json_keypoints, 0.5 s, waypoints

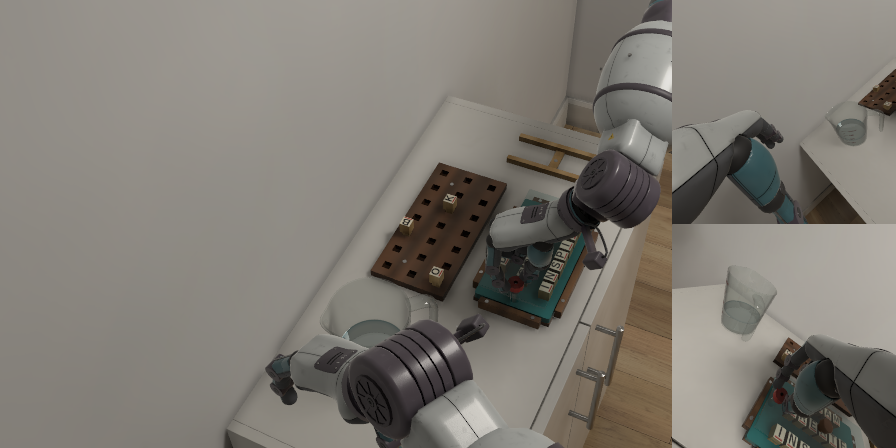R 581 139 72, 2 1 -100, 96 29 2, 0, tips 8 46 153, 37 71 155, 9 55 87. L 537 570 307, 0 1 -100, -100 0 0, 119, tips 22 14 152, 30 -130 154, 6 -130 154. Camera 138 923 1242, 48 -45 -75, -76 -64 -9
{"right": {"points": [578.9, 137.6, 191.7, 571.7, 135.9, 71.6, 590.8, 141.7, 72.0], "thumb": [7.9, 46.0, 153.4], "index": [36.6, 71.4, 154.8], "middle": [9.1, 55.3, 86.9]}, "left": {"points": [537.0, 569.3, 426.7, 467.6, 570.4, 306.6, 606.6, 570.2, 306.7], "thumb": [21.5, 13.7, 151.9], "index": [29.9, -129.7, 153.6], "middle": [5.8, -130.2, 154.5]}}

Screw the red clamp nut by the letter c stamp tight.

{"right": {"points": [578.9, 137.5, 191.4, 571.6, 135.7, 71.2, 590.8, 141.4, 71.6], "thumb": [23.4, 50.0, 150.5], "index": [26.0, 67.3, 151.8], "middle": [9.1, 55.3, 87.0]}, "left": {"points": [537.2, 569.1, 426.7, 467.8, 570.2, 306.6, 606.8, 570.0, 306.7]}}
